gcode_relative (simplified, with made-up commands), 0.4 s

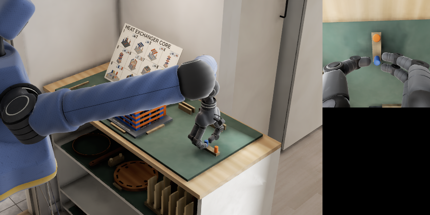R 773 -236 34, 0 0 -100, -99 -16 0, 24, tips 0 -24 158, 15 22 160, -15 22 160. Camera -184 -1652 1247, 40 75 -52, 89 -46 0

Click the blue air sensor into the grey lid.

G91 G1 X0.0 Y-0.1 Z0.0 A0.0 B0.0 C0.0 S10.3
M100 (thumb) 0.0 7.3 0.8
M100 (index) 0.0 -7.9 0.1
M100 (middle) 0.0 -8.1 0.1
